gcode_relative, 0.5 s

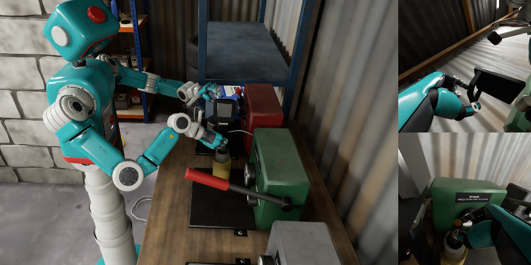R 447 -35 181, 45 54 -71, 80 -59 6, 4, tips 13 21 82, 12 39 83, 5 30 41, -7 29 37, -14 27 34. L 435 68 276, 78 -55 -29, -11 34 -94, 16, tips 10 -13 82, 10 -49 83, 4 -28 49, -6 -27 44, -14 -26 40. Camera 399 -758 720, -3 82 -57, 100 4 1

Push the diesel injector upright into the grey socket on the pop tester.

T1 G91 G1 X1.0 Y-0.2 Z4.1 A0.0 B0.0 C0.0 S0.0
T1 M100 (thumb) -2.1 0.0 -0.2
T2 G91 G1 X1.1 Y-0.2 Z-0.4 A0.0 B0.0 C0.0 S16.0
